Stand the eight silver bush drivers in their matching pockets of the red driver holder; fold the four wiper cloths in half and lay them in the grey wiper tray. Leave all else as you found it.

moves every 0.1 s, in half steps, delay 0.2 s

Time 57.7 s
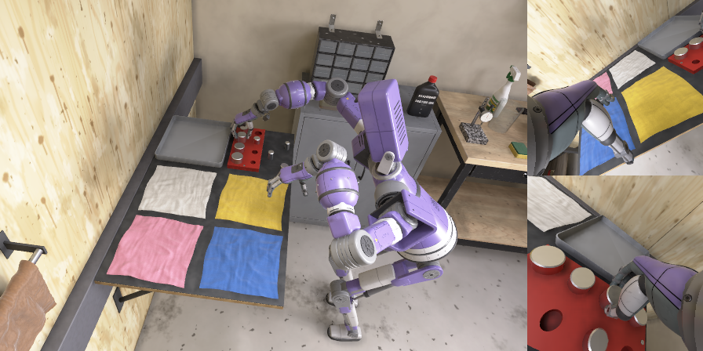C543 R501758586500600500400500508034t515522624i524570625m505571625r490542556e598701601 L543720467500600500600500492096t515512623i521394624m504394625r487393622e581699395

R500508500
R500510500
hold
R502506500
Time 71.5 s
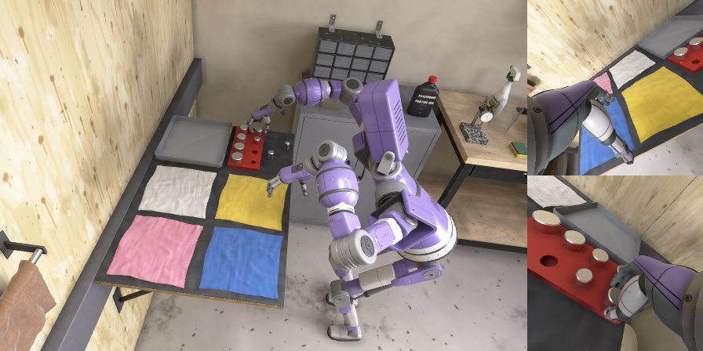C543 R520759602500600500400500509041t515518624i524574625m506575626r490540566e618705613 L543720467500600500600500492096t515512623i521394624m504394625r487393622e581699395

R509462475t500505499m500497499
R517472453t500502500m500498500
R526484433t500504499i499498499m500498499
R528494424t500499500i499500500m500500501
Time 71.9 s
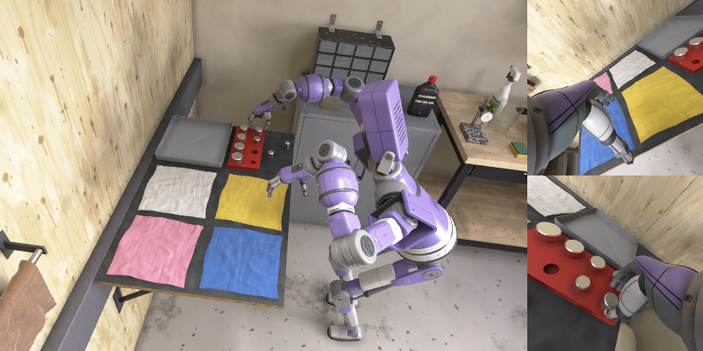C543 R522751599500600500400500509036t515522624i524573625m506572625r490540566e620702613 L543720467500600500600500492096t515512623i521394624m504394625r487393622e581699395

R531500416m500501500
R531502412m500501500
R531504416500498500500
R528506424
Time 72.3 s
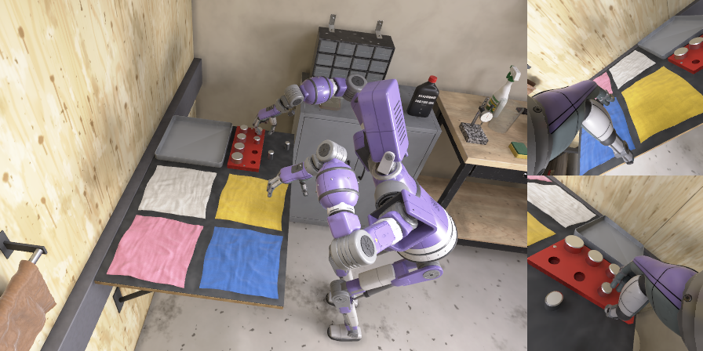C543 R528750582500600500400500509036t515522624i523573625m506572626r490540566e621699612 L543720467500600500600500492096t515512623i521394624m504394625r487393622e581699395

R524512433i501500500e486494493
R519520447e484496493
R512534467
R507544484
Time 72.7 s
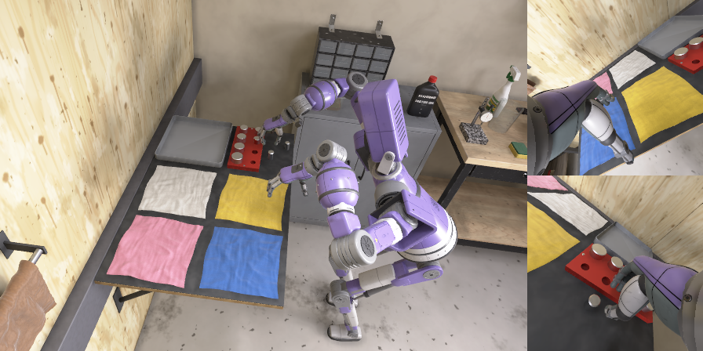C543 R534752567500600500400500508037t515521624i524573625m506573625r490540566e618697610 L543720467500600500600500492096t515512623i521394624m504394625r487393622e581699395

R502542494
R500530498
R500514500
hold
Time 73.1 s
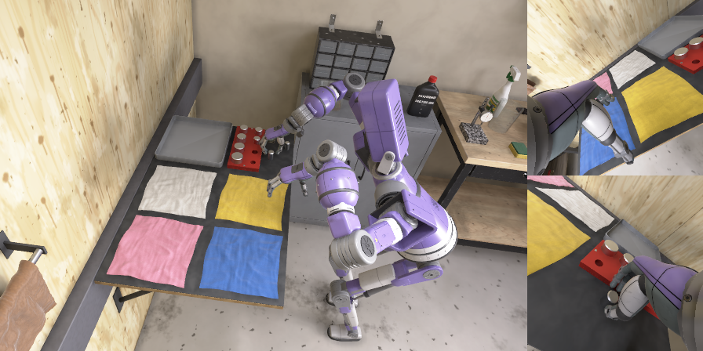C543 R535760564500600500400500508037t515521624i524573625m506573625r490540566e616699610 L543720467500600500600500492096t515512623i521394624m504394625r487393622e581699395

hold
hold
Rt500504500i500495500m500495500
R498502502
Ri500495500
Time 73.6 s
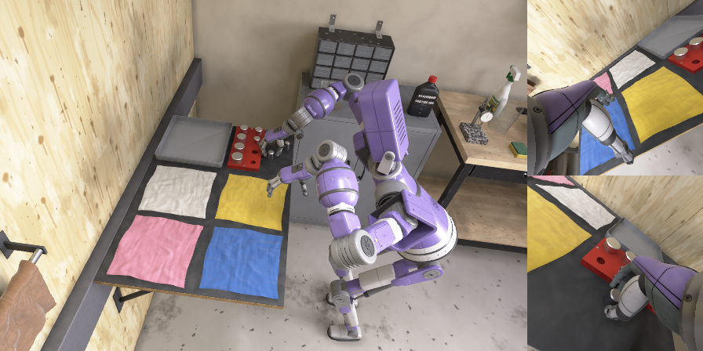C543 R535761564500600500400500508035t515522624i524572625m506572625r490540566e616699610 L543720467500600500600500492096t515512623i521394624m504394625r487393622e581699395

Rt500503500i500495500m500495500
Ri500495500m500495500
Rt500503500i500495500m500495500
Rt500503500i500495500m500495500
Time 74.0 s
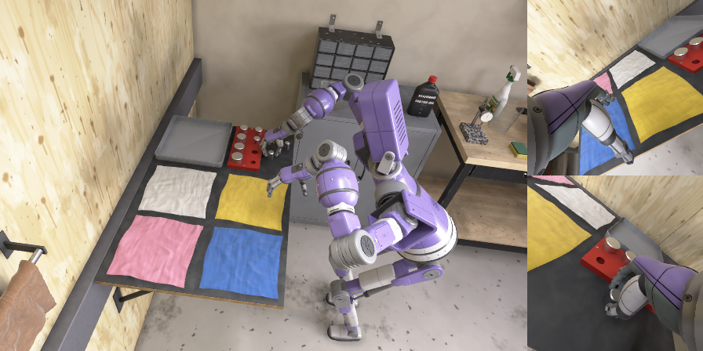C543 R535761564500600500400500508024t515526624i524565625m506565625r490540566e616699610 L543720467500600500600500492096t515512623i521394624m504394625r487393622e581699395

Rt500500501i500494500m500498500
Rt500504499i499497499m500498499
Rt501516496i498494497m499494497r500501498
R500500500t503526491i498490496m499490495r500500497
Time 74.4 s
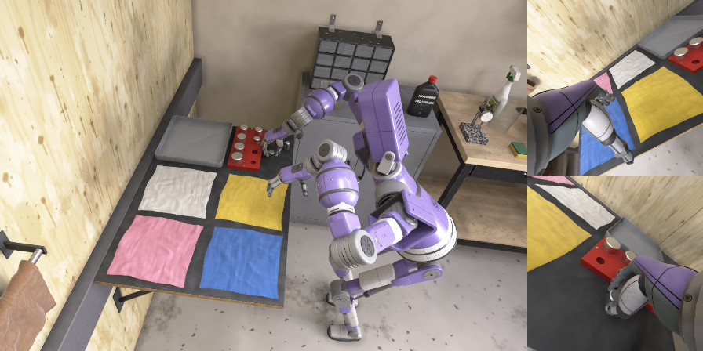C543 R535761564500600500400500508021t515525625i524561626m506562625r490540566e616699610 L543720467500600500600500492096t515512623i521394624m504394625r487393622e581699395

Rt502520494i498492497m499492497
Rt502520494i498489497m500490496r500500497
Rr500500497
hold
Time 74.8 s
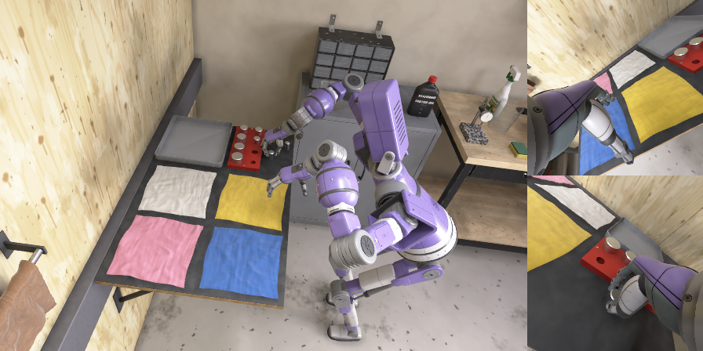C543 R535761564500600500400500508018t515529624i524562625m506562625r490540563e616699610 L543720467500600500600500492096t515512623i521394624m504394625r487393622e581699395

Rt502521493i498488496r500501497
hold
Rt502522493m500489496r500501497
Rr500501497
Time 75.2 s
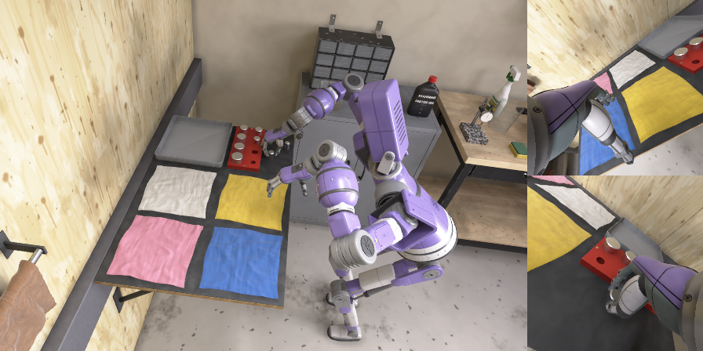C543 R535761564500600500400500508018t515529624i524561626m506562625r490541559e616699610 L543720467500600500600500492096t515512623i521394624m504394625r487393622e581699395

Rt502523492i498487495m499489495
Rt502524492r500501499
R500492500m499488494r500501499
R500480500t502525491
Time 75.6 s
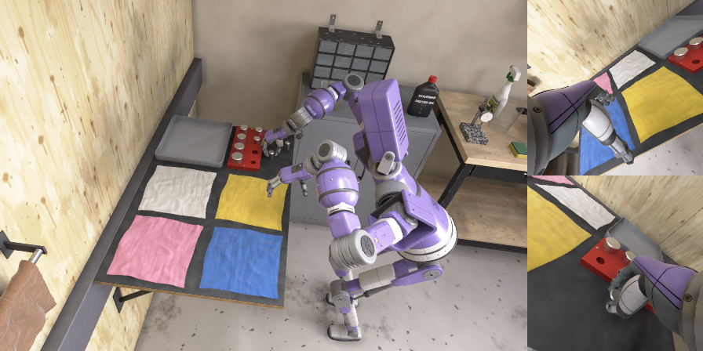C543 R535761564500600500400500508018t515528624i524561625m506561625r490542556e616699610 L543720467500600500600500492096t515512623i521394624m504394625r487393622e581699395

R500464500t502526491i498487495
R498450500
R488444501t502527490m500488495
R468446506
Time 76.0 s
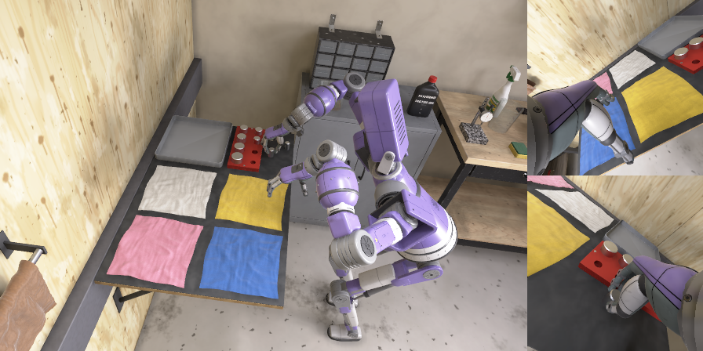C543 R534754564500600500400500508018t515528624i524561625m506561625r490543555e617697610 L543720467500600500600500492096t515512623i521394624m504394625r487393622e581699395

R447460511
R431482514
R433508512
R447530509500502500500
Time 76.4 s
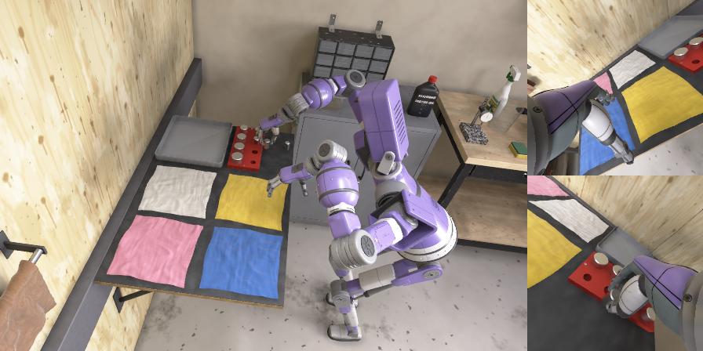C543 R527746565500600500400500508018t515529624i524561625m506561625r490543555e615693607 L543720467500600500600500492096t515512623i521394624m504394625r487393622e581699395

R470540506e472518494
R488536503
R498526502
hold
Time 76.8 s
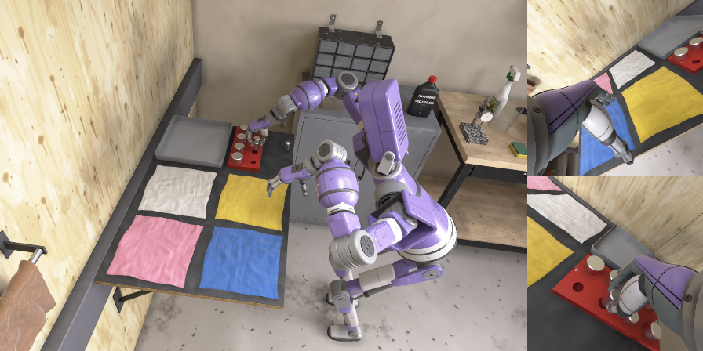C543 R517753567501600500400501509018t515529624i524561625m506562625r490543555e606694603 L543720467500600500600500492096t515512623i521394624m504394625r487393622e581699395

R502504500
hold
hold
hold
